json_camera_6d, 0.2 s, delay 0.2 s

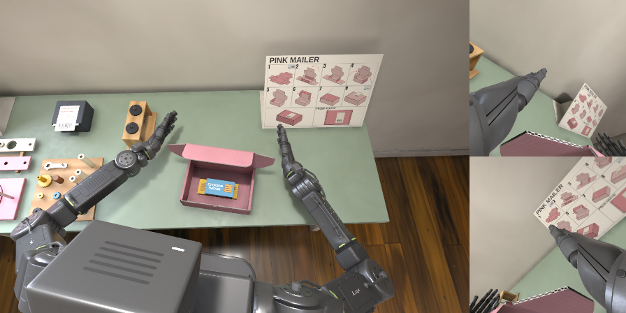R 102 -47 933, -90 -37 24, 44 -75 48, 25, tips 47 87 63, 23 120 81, 3 129 86, -15 122 82, -33 103 72. L -180 -85 949, 98 -12 14, 18 83 -52, 25, tips 47 -87 63, 22 -120 82, 3 -129 85, -15 -122 82, -34 -105 70. Base. Camera 1042, 0 -39 -92
{"right": {"position": [0.102, -0.047, 0.933], "rotation": [-0.005, -0.541, -0.841, 0.444, -0.755, 0.483], "gripper": 0.025, "thumb": [0.047, 0.087, 0.063], "index": [0.023, 0.120, 0.081], "middle": [0.003, 0.129, 0.086], "ring": [-0.015, 0.122, 0.082], "little": [-0.033, 0.103, 0.072]}, "left": {"position": [-0.180, -0.085, 0.949], "rotation": [0.054, -0.538, -0.841, 0.176, 0.835, -0.522], "gripper": 0.025, "thumb": [0.047, -0.087, 0.063], "index": [0.022, -0.120, 0.082], "middle": [0.003, -0.129, 0.085], "ring": [-0.015, -0.122, 0.082], "little": [-0.034, -0.105, 0.070]}, "base": [0.000, 0.000, 0.000]}

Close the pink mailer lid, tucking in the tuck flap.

{"right": {"position": [0.091, -0.045, 0.930], "rotation": [-0.010, -0.510, -0.860, 0.445, -0.773, 0.453], "gripper": 0.025, "thumb": [0.047, 0.087, 0.062], "index": [0.023, 0.121, 0.081], "middle": [0.004, 0.128, 0.086], "ring": [-0.015, 0.122, 0.082], "little": [-0.034, 0.102, 0.072]}, "left": {"position": [-0.171, -0.079, 0.945], "rotation": [0.047, -0.505, -0.862, 0.174, 0.854, -0.491], "gripper": 0.025, "thumb": [0.047, -0.087, 0.062], "index": [0.022, -0.120, 0.082], "middle": [0.003, -0.129, 0.085], "ring": [-0.015, -0.122, 0.082], "little": [-0.034, -0.105, 0.071]}, "base": [0.000, 0.000, 0.000]}
